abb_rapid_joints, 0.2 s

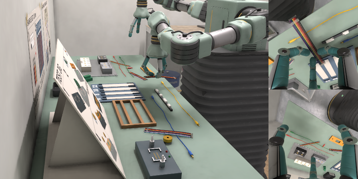R joints 107 78 -89 118 -126 130 85, 367 -413 169, 0 0 -100, 0 100 0, 142, tips 0 -82 147, 71 41 147, -71 41 147. L joints 78 21 -78 117 -144 130 138, 403 52 54, 1 3 -100, -3 100 3, 21, tips 0 21 133, 15 -9 131, -14 -9 131. Torso joints 262. Base. Camera 766 1240 446, -21 -92 -35, -98 21 3
T_ROB_R: MoveAbsJ [106.9,77.8,-89.5,118.1,-125.6,129.7,84.8], vmax, fine, tool0;
T_ROB_R: g_MoveTo 142.1;
T_ROB_R: Set_thumb [0.0,-81.8,146.7];
T_ROB_R: Set_index [70.7,40.8,146.7];
T_ROB_R: Set_middle [-70.7,40.8,146.7];
T_ROB_L: MoveAbsJ [77.9,21.1,-78.0,116.7,-144.5,130.1,138.3], vmax, fine, tool0;
T_ROB_L: g_MoveTo 20.9;
T_ROB_L: Set_thumb [0.0,20.7,132.5];
T_ROB_L: Set_index [14.7,-9.4,131.1];
T_ROB_L: Set_middle [-14.4,-9.4,131.1];
Set_torso [261.7];
Set_base [0.0,0.0,0.0];

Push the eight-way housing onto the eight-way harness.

T_ROB_R: MoveAbsJ [107.0,77.9,-89.5,118.2,-125.6,129.8,84.8], vmax, fine, tool0;
T_ROB_L: MoveAbsJ [79.7,31.0,-76.2,126.5,-141.6,132.0,137.0], vmax, fine, tool0;
T_ROB_L: g_MoveTo 5.9;
T_ROB_L: Set_thumb [0.0,18.1,130.6];
T_ROB_L: Set_index [13.1,-7.3,129.9];
T_ROB_L: Set_middle [-12.8,-7.3,129.9];
